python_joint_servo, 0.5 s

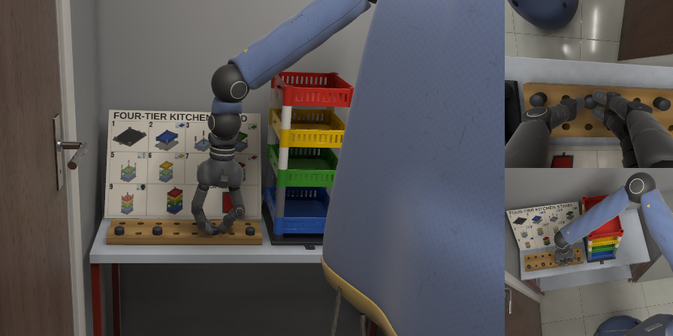R joints 105 8 -128 99 -50 8 113, 723 72 43, 2 5 -100, 40 91 6, 11, tips 0 -18 176, 15 16 178, -15 15 178. Torso joints 647. Camera -477 667 641, 82 -47 -31, -48 -87 5
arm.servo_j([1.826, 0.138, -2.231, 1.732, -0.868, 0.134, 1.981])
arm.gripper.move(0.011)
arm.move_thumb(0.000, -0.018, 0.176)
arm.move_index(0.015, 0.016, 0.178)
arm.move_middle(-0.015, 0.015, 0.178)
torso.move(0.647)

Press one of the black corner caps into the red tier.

arm.servo_j([1.825, 0.141, -2.229, 1.736, -0.865, 0.130, 1.981])
arm.gripper.move(0.000)
arm.move_thumb(0.000, 0.011, 0.161)
arm.move_index(0.015, -0.006, 0.168)
arm.move_middle(-0.015, -0.007, 0.167)
